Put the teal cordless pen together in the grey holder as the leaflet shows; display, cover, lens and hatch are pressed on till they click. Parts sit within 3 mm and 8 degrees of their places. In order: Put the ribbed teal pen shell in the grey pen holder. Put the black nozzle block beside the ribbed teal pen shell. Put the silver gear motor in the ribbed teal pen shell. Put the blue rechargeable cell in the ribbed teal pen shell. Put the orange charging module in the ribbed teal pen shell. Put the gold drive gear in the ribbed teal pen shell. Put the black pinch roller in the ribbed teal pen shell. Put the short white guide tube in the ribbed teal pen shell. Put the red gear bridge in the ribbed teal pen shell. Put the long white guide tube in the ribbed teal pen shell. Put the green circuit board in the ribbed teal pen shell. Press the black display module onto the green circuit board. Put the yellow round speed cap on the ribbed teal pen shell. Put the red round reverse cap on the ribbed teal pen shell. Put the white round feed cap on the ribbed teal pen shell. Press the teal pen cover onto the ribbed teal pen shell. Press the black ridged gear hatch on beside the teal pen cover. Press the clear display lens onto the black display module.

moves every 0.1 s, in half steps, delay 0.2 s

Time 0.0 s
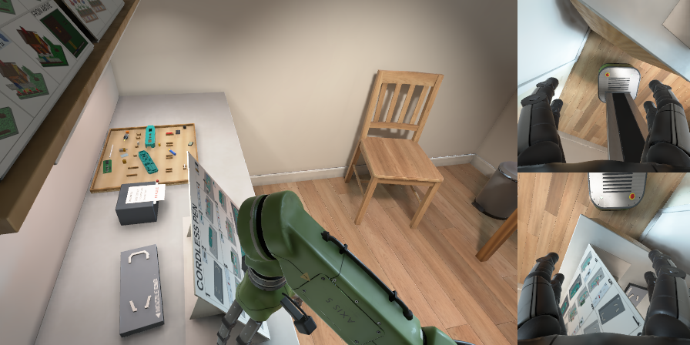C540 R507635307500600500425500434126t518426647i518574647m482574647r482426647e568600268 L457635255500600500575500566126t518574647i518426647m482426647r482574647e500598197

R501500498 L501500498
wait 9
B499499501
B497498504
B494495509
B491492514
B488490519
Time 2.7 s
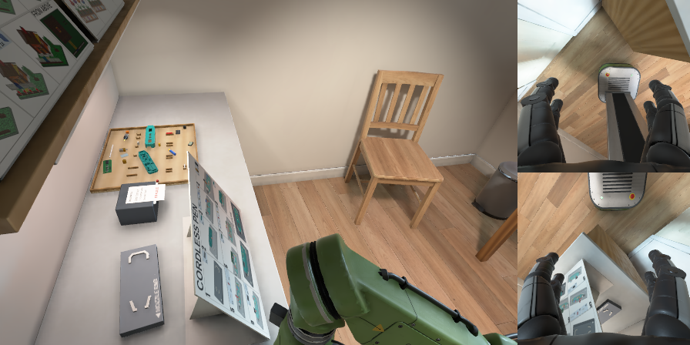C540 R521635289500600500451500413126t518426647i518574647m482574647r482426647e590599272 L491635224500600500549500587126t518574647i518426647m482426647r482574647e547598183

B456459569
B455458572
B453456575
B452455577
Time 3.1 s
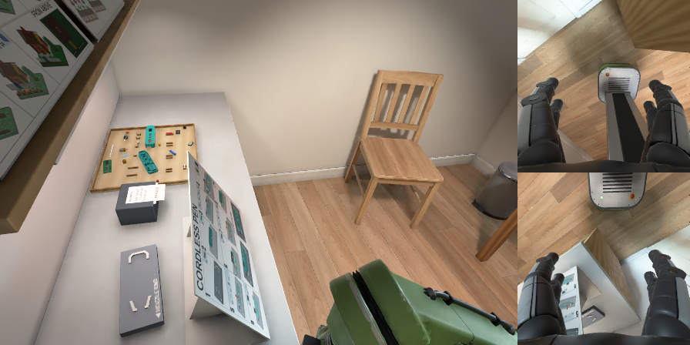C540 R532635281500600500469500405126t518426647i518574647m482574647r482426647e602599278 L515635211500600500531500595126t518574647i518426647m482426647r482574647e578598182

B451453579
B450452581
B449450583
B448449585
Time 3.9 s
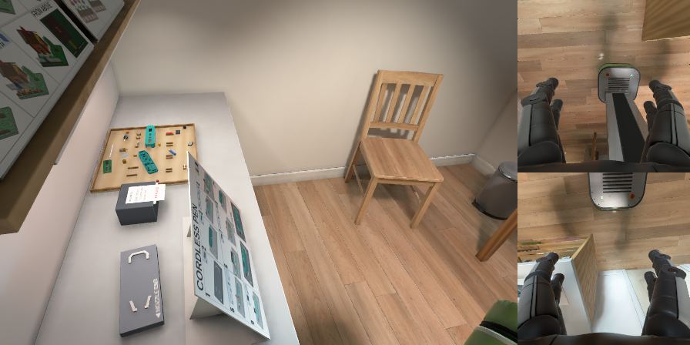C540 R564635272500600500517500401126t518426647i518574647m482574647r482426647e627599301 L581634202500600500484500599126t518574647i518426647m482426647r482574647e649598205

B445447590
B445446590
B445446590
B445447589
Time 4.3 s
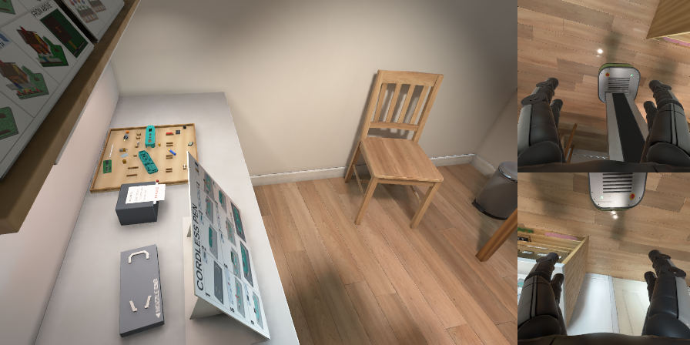C540 R582634273500600500542500409126t518426647i518574647m482574647r482426647e635599318 L617634211500600500458500591126t518574647i518426647m482426647r482574647e682598231

B446447588
B446447587
B446448587
B447450585
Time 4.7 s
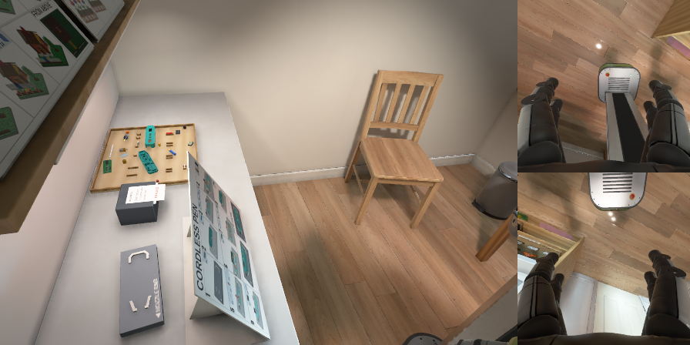C540 R599634280500600500564500423126t518426647i518574647m482574647r482426647e638599337 L649634228500600500436500577126t518574647i518426647m482426647r482574647e706598265

B448450584
B449451582
B450452580
B452454578
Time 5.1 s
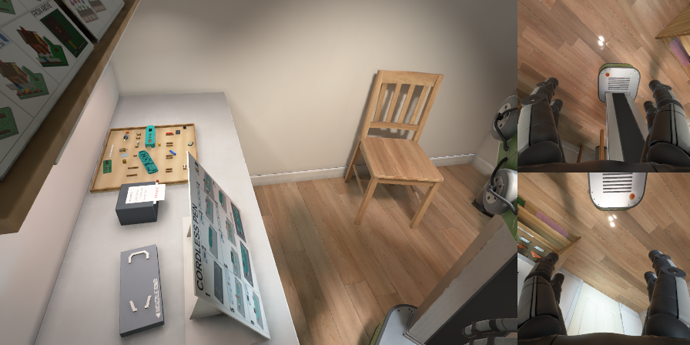C540 R613634290500600500581500442126t518426647i518574647m482574647r482426647e637599355 L674634253500600500419500558126t518574647i518426647m482426647r482574647e720598303

B453455576
B455457573
B456459571
B458461568
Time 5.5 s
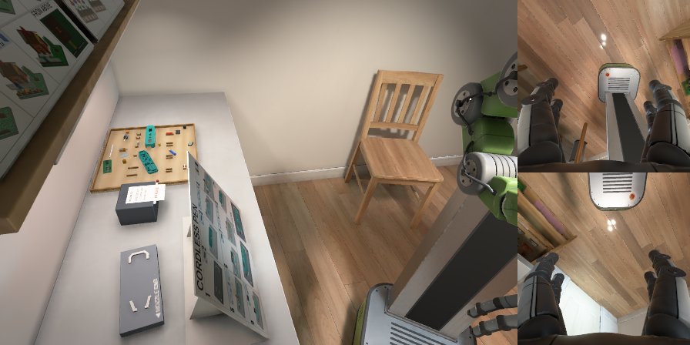C540 R623634302500600500592500462126t518426647i518574647m482574647r482426647e632599371 L691634280500600500408500538126t518574647i518426647m482426647r482574647e725598339

B459462564
B461464560
B464467557
B466469554
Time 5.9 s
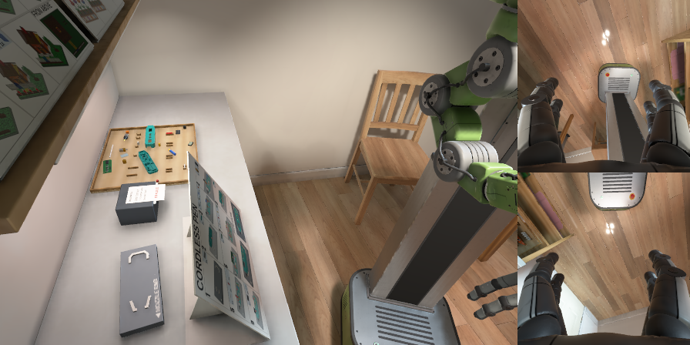C540 R629634313500600500598500481126t518426647i518574647m482574647r482426647e624599383 L701634305500600500402500519126t518574647i518426647m482426647r482574647e722598371

B468471550
B471474546
B473476542
B476478538
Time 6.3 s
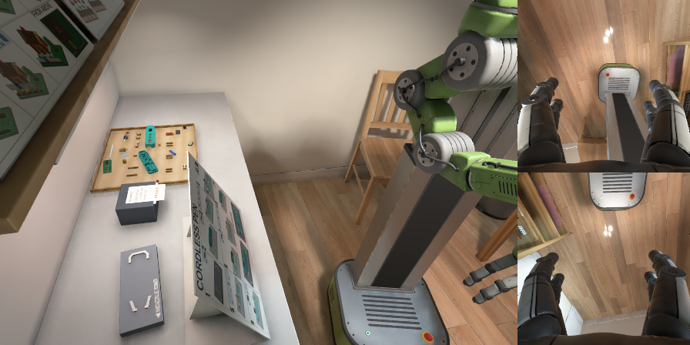C540 R632634323500600500600500496126t518426647i518574647m482574647r482426647e616599392 L704634326500600500400500504126t518574647i518426647m482426647r482574647e715598396

B478481534
B481484530
B484486525
B487488520
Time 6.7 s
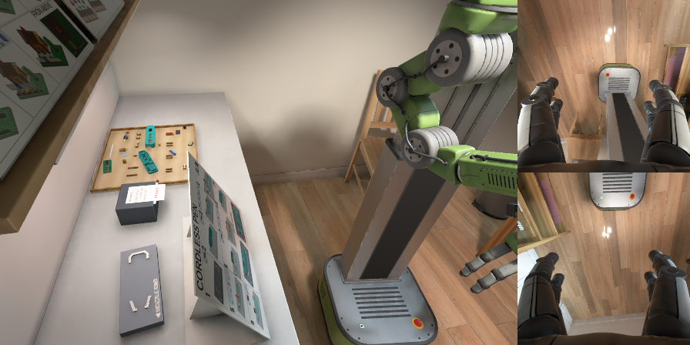C540 R634634330500600500600500506126t518426647i518574647m482574647r482426647e610599397 L705634340500600500400500494126t518574647i518426647m482426647r482574647e707598412

B490491516
B492494511
B495497507
hold
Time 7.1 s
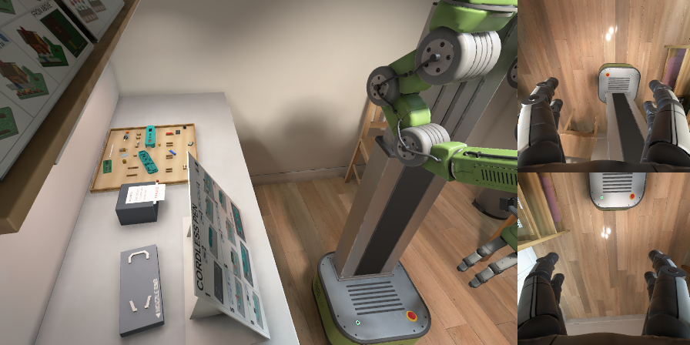C540 R634634334500600500599500513126t518426647i518574647m482574647r482426647e606599400 L704634349500600500401500487126t518574647i518426647m482426647r482574647e702598421

B496498500
B491495500
B484492501
B478489501
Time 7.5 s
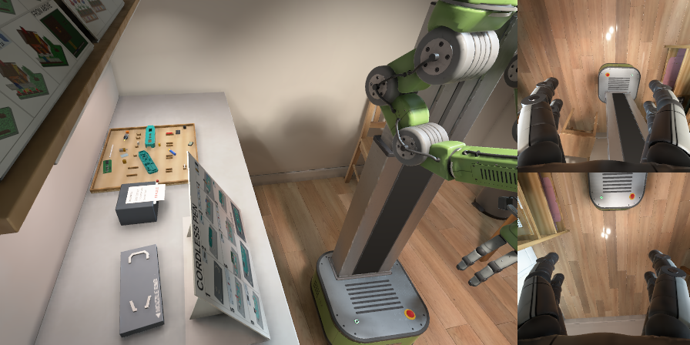C540 R634635335500600500599500513126t518426647i518574647m482574647r482426647e605599401 L704635351500600500401500487126t518574647i518426647m482426647r482574647e701598423

B471486501
B465484501
B460482502
B456479502
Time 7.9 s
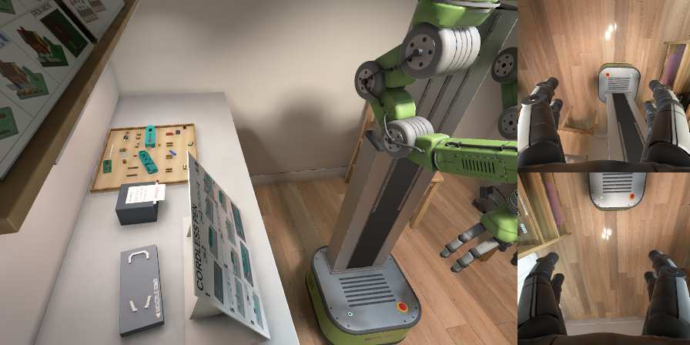C540 R628635345500600500599500514126t518426647i518574647m482574647r482426647e600599409 L698635361500600500401500486126t518574647i518426647m482426647r482574647e696597432

B451477502
B447475502
B444473503
B440471503
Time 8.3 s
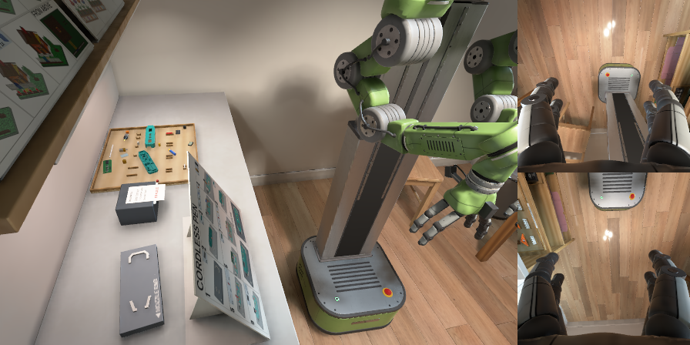C540 R619635360500600500599500514126t518426647i518574647m482574647r482426647e589599426 L689635376500600500401500486126t518574647i518426647m482426647r482574647e685597449

B437470503
B435469503
B434468503
B433468503
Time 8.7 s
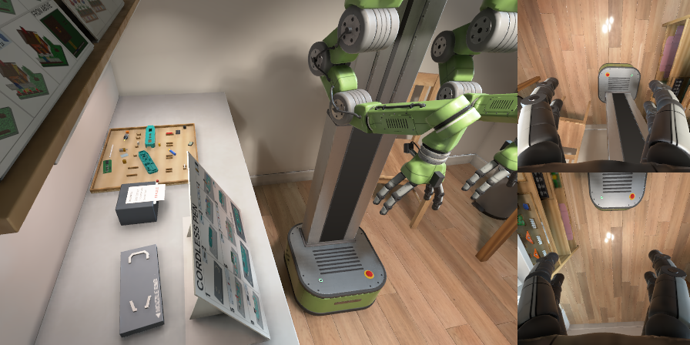C540 R601635386500600500599500515126t518426647i518574647m482574647r482426647e573599449 L671634403500600500401500485126t518574647i518426647m482426647r482574647e669597473

B433468503
B433469503
B434469503
B435469503
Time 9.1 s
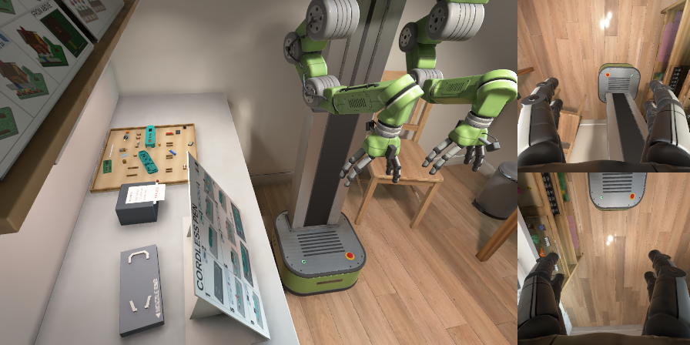C540 R584635412500600500599500516126t518426647i518574647m482574647r482426647e556599474 L654634430500600500401500484126t518574647i518426647m482426647r482574647e651598499

B438470503
B440471503
B443473503
B446475502
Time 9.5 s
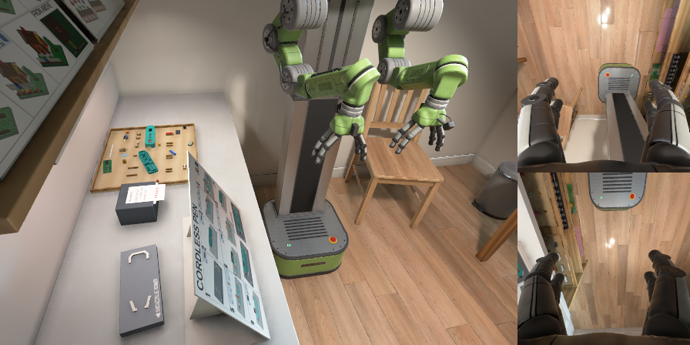C540 R568634437500600500599500517126t518426647i518574647m482574647r482426647e539599499 L638634455500600500401500483126t518574647i518426647m482426647r482574647e634598524

B451477502
B456479502
B461481502
B465484502
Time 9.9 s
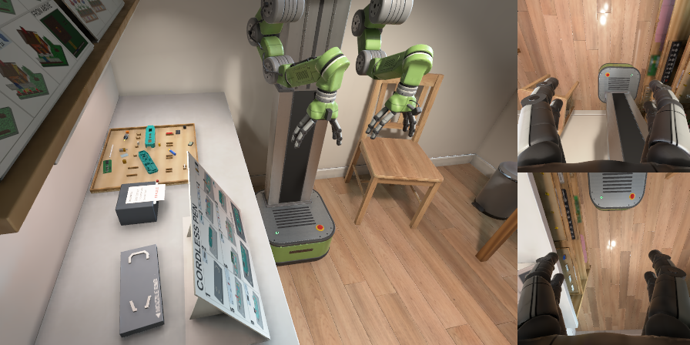C540 R554634457500600500598500518126t518426647i518574647m482574647r482426647e524599519 L624634476500600500402500482126t518574647i518426647m482426647r482574647e619598546

B471486501
B477489501
B484492501
B490495501
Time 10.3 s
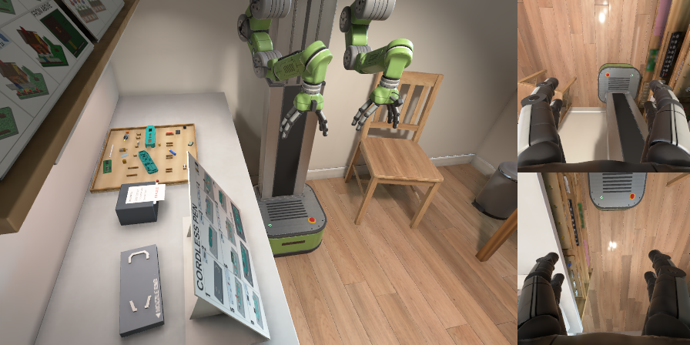C540 R546634470500600500598500518126t518426647i518574647m482574647r482426647e515600533 L615634489500600500402500482126t518574647i518426647m482426647r482574647e610598559

hold
hold
hold
hold
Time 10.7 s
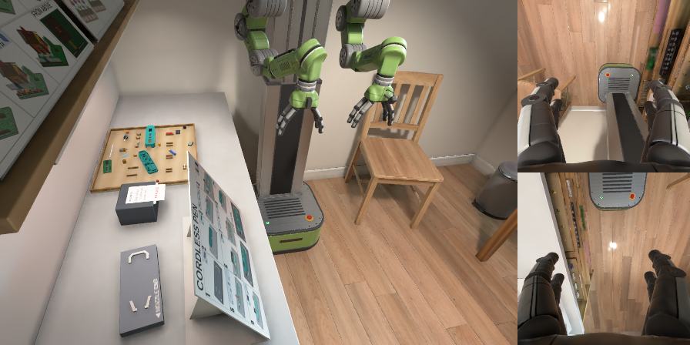C540 R543634473500600500598500518126t518426647i518574647m482574647r482426647e512600537 L613634492500600500402500482126t518574647i518426647m482426647r482574647e606598564

hold
hold
hold
R500488502e500490500 L500488502e500490500
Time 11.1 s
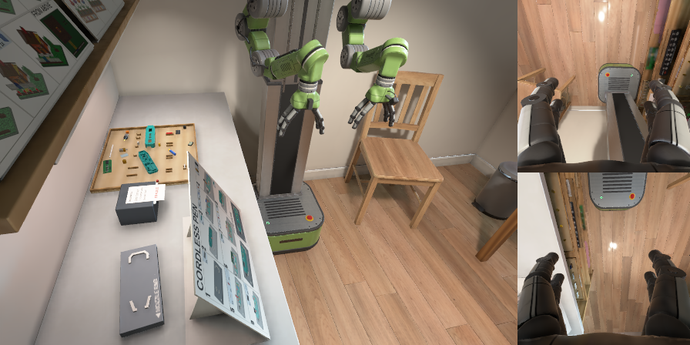C540 R544635472500600500598500518126t518426647i518574647m482574647r482426647e512599537 L613635491500600500402500482126t518574647i518426647m482426647r482574647e607598564

R500472500e500472500 L500472500e500472500
R500458500e500458500 L500458500e500458500
R500454502e500454500 L500454502e500454500
R500456502e500456500 L500456502e500456500
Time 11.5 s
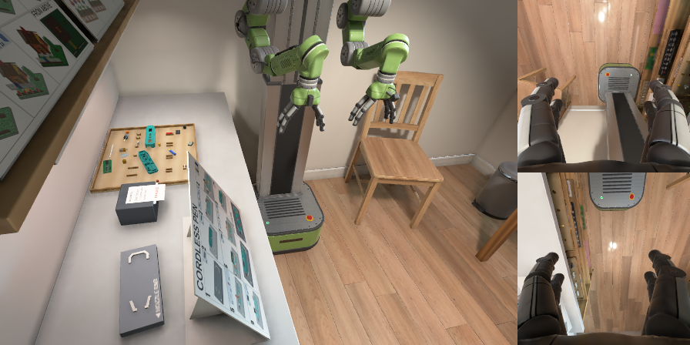C540 R544631472500600500598500518126t518426647i518574647m482574647r482426647e512597537 L613630491500600500402500482126t518574647i518426647m482426647r482574647e606595564

R500466502e500468500 L500466502e500468500
R500484502
L500496502
hold
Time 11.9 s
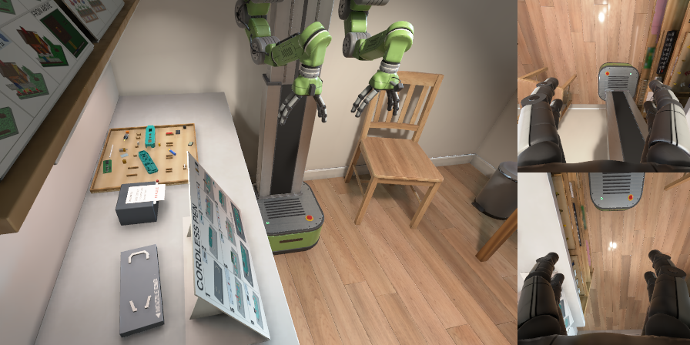C540 R544623472500600500598500518126t518426647i518574647m482574647r482426647e512588537 L613623491500600500402500482126t518574647i518426647m482426647r482574647e606586564

hold
hold
E498500
E484498
E457495
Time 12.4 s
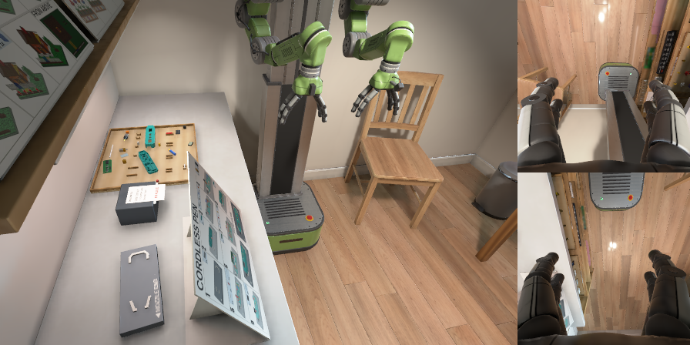C540 R544623472500600500598500518126t518426647i518574647m482574647r482426647e512588537 L613622491500600500402500482126t518574647i518426647m482426647r482574647e606586564

E423491
E391488
R498498502 E368485
E356484
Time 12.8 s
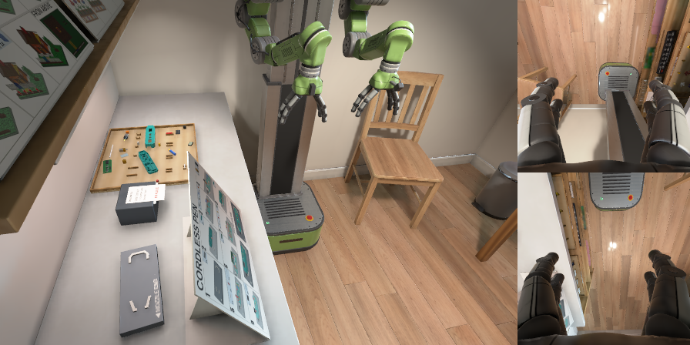C540 R544623472500600500598500518126t518426647i518574647m482574647r482426647e512588537 L613622491500600500402500482126t518574647i518426647m482426647r482574647e606586564

E356484
E370485
E395488
E430492
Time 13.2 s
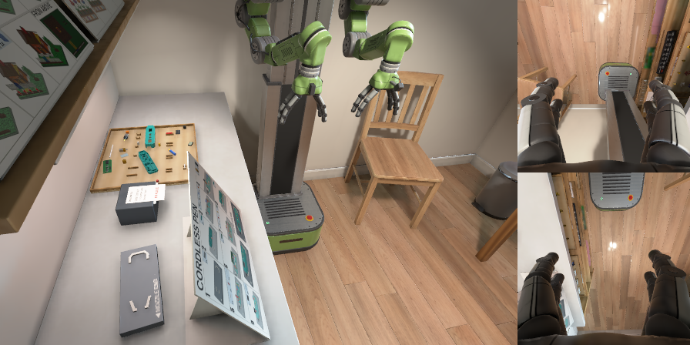C540 R544623472500600500598500518126t518426647i518574647m482574647r482426647e512587537 L613622491500600500402500482126t518574647i518426647m482426647r482574647e606586564

hold
hold
hold
hold
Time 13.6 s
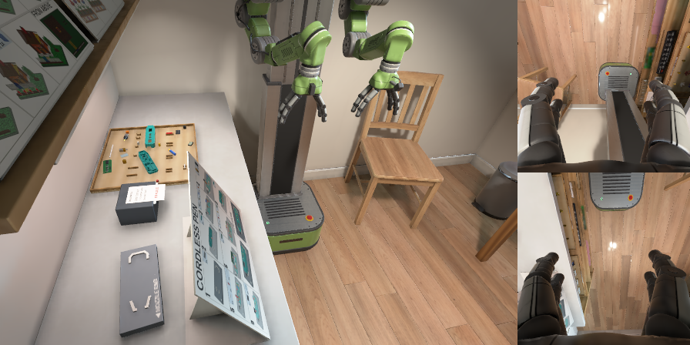C540 R544623473500600500598500518126t518426647i518574647m482574647r482426647e512587537 L613622491500600500402500482126t518574647i518426647m482426647r482574647e606586564

hold
hold
R501502498500502500500
R507510478500512500500t500506500i500494500m500494500r500506500
R512520455500522500500t500512500i500489500m500489500r500511500
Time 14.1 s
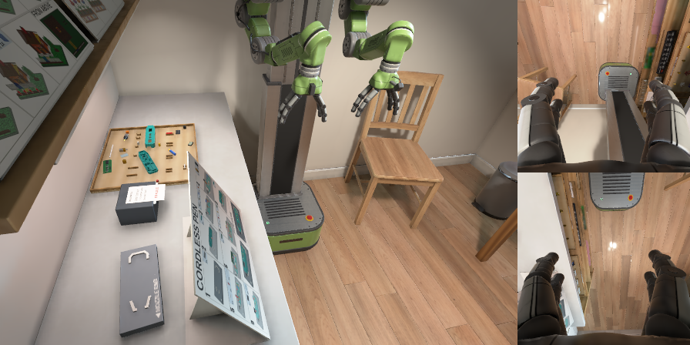C540 R544623472500600500598500518126t518426647i518574647m482574647r482426647e512587537 L613622491500600500402500482126t518574647i518426647m482426647r482574647e606586564

R509530434500532500500t500511500i500489500m500489500r500511500e522514447
R496538424500538500500t500509499i500489499m500489499r500511499e517508447
R461538430498544499500t500506500i500489500m500489500r500511500e505506463
R425534443497548498500t500505500i500489500m500489500r500511500e490512479 Le500498500
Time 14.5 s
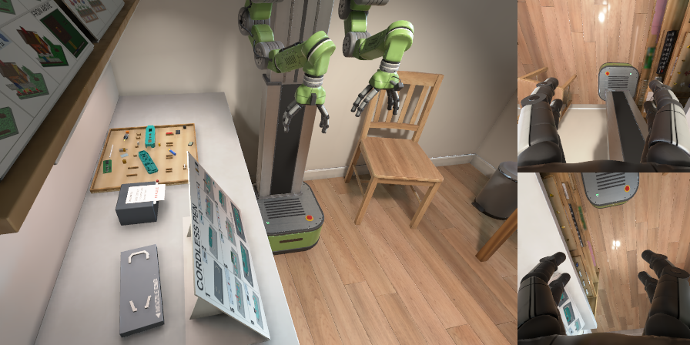C540 R545628462499600501600501500108t518438647i518562647m482562647r482438647e515590529 L613622491500600500402500482126t518574647i518426647m482426647r482574647e606586564

R401528461496550500500t500505500i500488500m500488500r500512500
R391524474497548501500t500507500i500489500m500489500r500511500
R389520481497548501500t500508500i500489500m500489500r500511500 L498498503
R389520484499548502500t500509500i500488500m500488500r500512500
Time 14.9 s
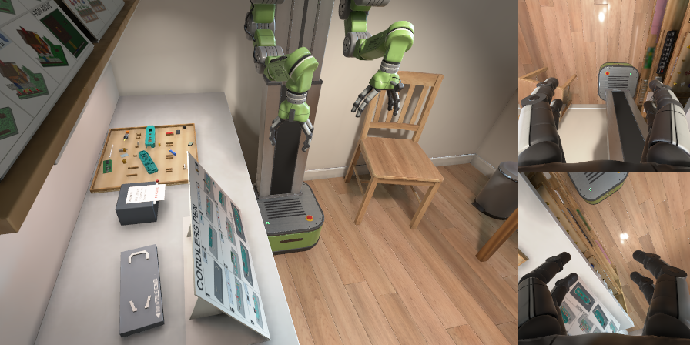C540 R530635450500600501594500466087t518445647i518548647m482548647r482452647e514592523 L613622491500600500402500482126t518574647i518426647m482426647r482574647e606585564

R389518489499548502500t500509500i500488500m500488500r500512500
R388518490499548502500t500509500i500488500m500488500r500512500
R387518495499548502500t500508500i500488500m500488500r500512500
R387516499499550502500t500511500i500495500m500495500r500505500e476502489
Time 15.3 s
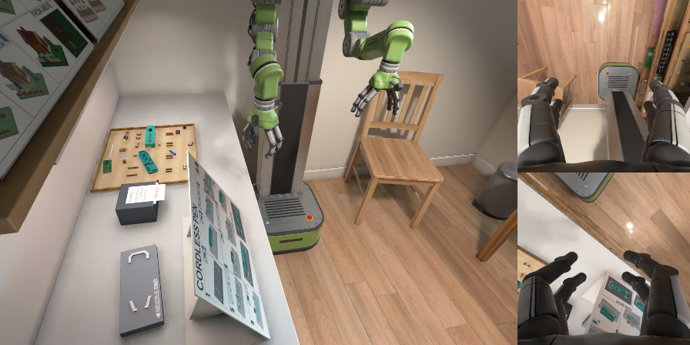C540 R506639447501600500577500436063t518456647i518535647m482535647r482465647e510595521 L613622491500600500402500482126t518574647i518426647m482426647r482574647e606586564

R387516502499548502500t500512500i500494500m500494500r500506500
R390516506499548502500t500512500
R389516507499548502500t500503499i500493498m500493498r500507498
R388514509499548502500t500513496i500478493m500478493r500522493
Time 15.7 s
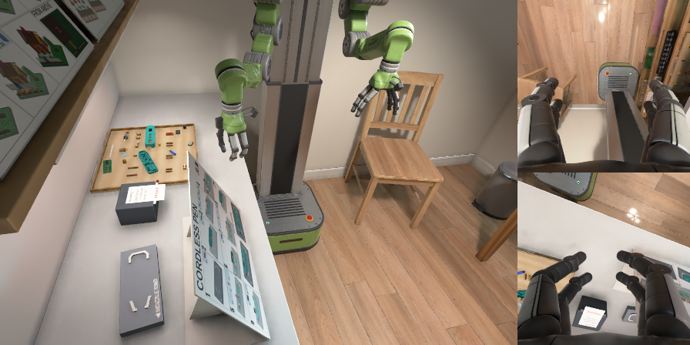C540 R483643446501600500550500413041t518469647i518526647m482526647r482474647e504597519 L613622491500600500402500482126t518574647i518426647m482426647r482574647e606585564

R389514515501548503500t500502500i500499500m500499500r500501500
R392514521501548503500t500511497i500489496m500489496r500511496
R394514530499548502500t500497502i500511503m500511503r500489503
R395514535499548502500
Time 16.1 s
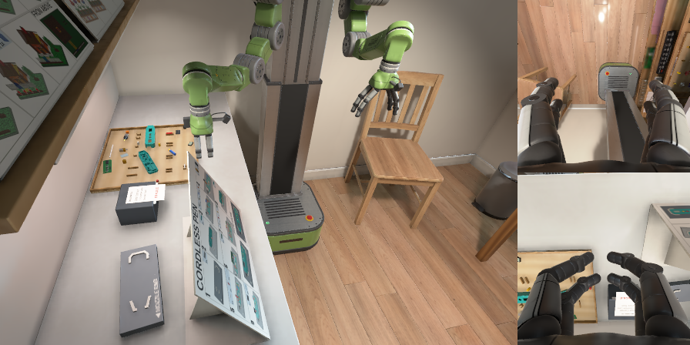C540 R459647448501600500517500401021t518478645i518515644m482515644r482485644e496598515 L613622491500600500402500482126t518574647i518426647m482426647r482574647e606585564

R397514543499548502500
R401514548501548503500
R404514555501548503500
R406514559499548502500
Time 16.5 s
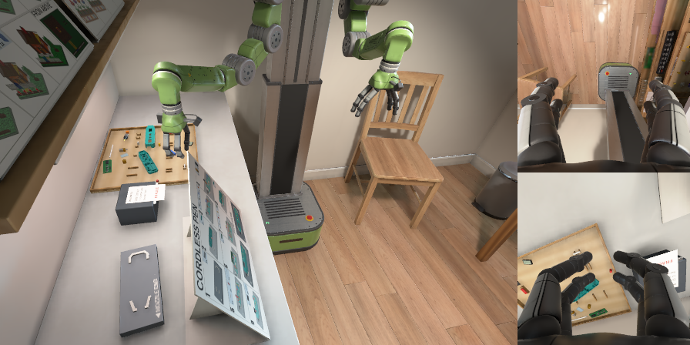C540 R439650454501600500486500401029t518477646i518522646m482522646r482478646e487599513 L613622491500600500402500482126t518574647i518426647m482426647r482574647e606585564

R407514564499548502500
R409512565501548503500
R414512561501546503500
R420514558499542502500
